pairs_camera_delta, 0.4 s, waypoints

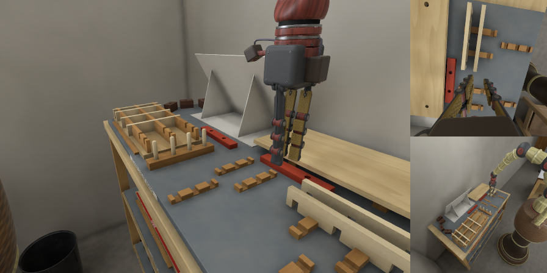R 142 26 404, 3 92 39, -74 28 -61, 26. Base. Camera 321, -3 -92 -38

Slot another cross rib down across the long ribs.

position x=+49 y=+45 z=-36 rotation rx=+0.4 ry=+9.8 rz=+3.7 | base forward=+0 left=+0 turn_left=+0.0
